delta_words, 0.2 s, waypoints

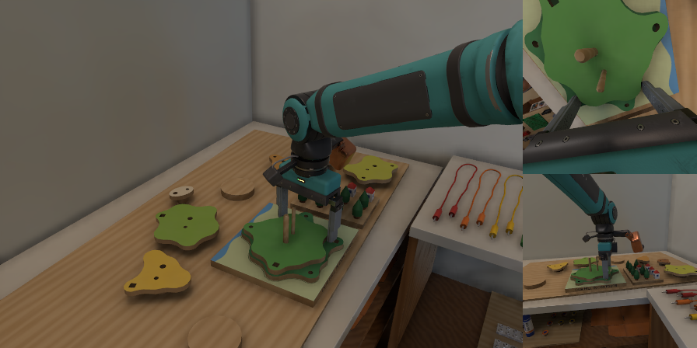R 86 496 693, 0 100 0, -74 0 67, 110. Camera 503, 0 49 87, 100 1 0

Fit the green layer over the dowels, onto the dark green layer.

R left 6 up 28 near 1 ccw 1
